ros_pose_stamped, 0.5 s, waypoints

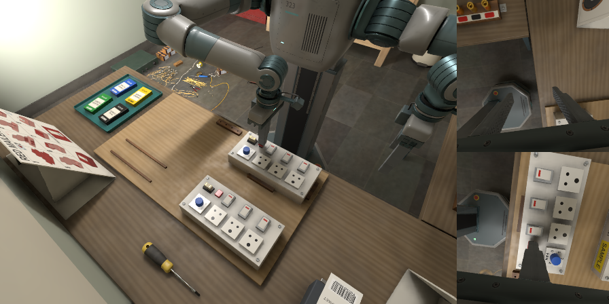R 459 70 93, 1 0 -100, 100 0 1, 0. L 363 417 166, 0 0 -100, 100 0 0, 90. Base. Camera 950 320 727, -48 -39 -79, -60 80 -3
right_pose: {position: {x: 0.4587, y: 0.0701, z: 0.0926}, orientation: {x: 0.707, y: 0.707, z: 0.001, w: 0.004}}
right_gripper: {position: 0.0000}
left_pose: {position: {x: 0.3631, y: 0.4169, z: 0.1661}, orientation: {x: -0.707, y: -0.708, z: 0.000, w: 0.000}}
left_gripper: {position: 0.0898}
base: {forward: 0.0000, left: 0.0000, turn_left: 0.000}

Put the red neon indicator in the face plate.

right_pose: {position: {x: 0.4587, y: 0.0701, z: 0.0726}, orientation: {x: 0.710, y: 0.704, z: 0.000, w: 0.000}}
right_gripper: {position: 0.0005}
left_pose: {position: {x: 0.3634, y: 0.4169, z: 0.1664}, orientation: {x: -0.710, y: -0.704, z: -0.002, w: -0.001}}
base: {forward: -0.0001, left: 0.0002, turn_left: 0.000}
